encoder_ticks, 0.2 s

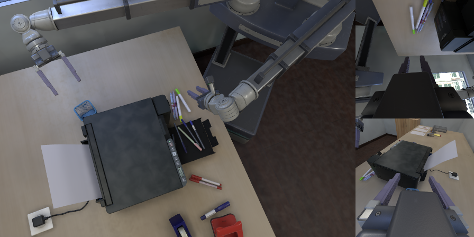R joints 49 223 223 62 -109 -100, 710 -616 280, 42 80 -44, 89 -47 0, 80. L joints -23 83 112 43 -99 80, 499 -200 214, -41 -56 -72, 80 -60 0, 28. Torso joints 646. Camera 964 -131 1160, -33 -8 -94, -41 91 6
2601,223,223,2759,812,916,80,1782,83,112,2539,919,2960,28,646

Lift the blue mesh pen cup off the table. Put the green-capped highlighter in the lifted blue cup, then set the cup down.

2601,223,223,2759,812,916,80,1782,83,112,2538,920,2960,28,618
